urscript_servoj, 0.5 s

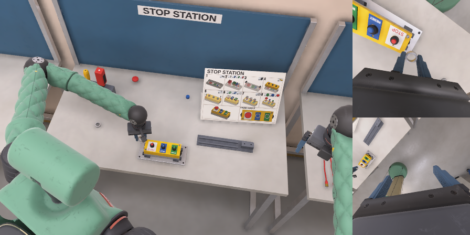R joints 129 75 -97 106 -71 116 -145, 604 -533 648, 0 0 -100, 0 -100 0, 110. L joints 72 52 -96 129 -112 82 122, 546 164 115, 0 0 -100, -67 74 0, 30. Torso joints 838. Base. Camera 1 -429 1525, 45 31 -84, 59 -80 2
servoj([2.2428, 1.3124, -1.6932, 1.8559, -1.2418, 2.0190, -2.5330]) # right
rq_move(0) # right
servoj([1.2509, 0.9007, -1.6682, 2.2533, -1.9527, 1.4304, 2.1267]) # left
rq_move(186) # left
set_torso([0.838])
set_base([0.000, 0.000, 0.0000])

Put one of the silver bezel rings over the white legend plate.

servoj([2.2447, 1.3118, -1.6920, 1.8603, -1.2395, 2.0196, -2.5275]) # right
servoj([1.1984, 0.7849, -1.6087, 2.1867, -1.9661, 1.4770, 2.6563]) # left
rq_move(210) # left
set_base([0.000, 0.000, 0.0003])
